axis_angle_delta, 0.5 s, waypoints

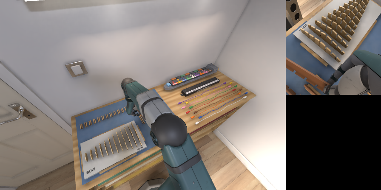R 217 558 927, 55 -28 -78, -80 8 -59, 0, tips 15 38 124, 17 54 125, 6 44 66. Base. Head 52 49. Camera -11 235 1562, 41 52 -75, 78 -62 0

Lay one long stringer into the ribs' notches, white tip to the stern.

position: -5.4 -1.8 3.5; rotation: 0.35 -0.17 -0.92 26.5; thumb: 0.0 0.4 -0.1; index: 0.1 -0.4 -0.1; middle: 0.0 0.0 0.0
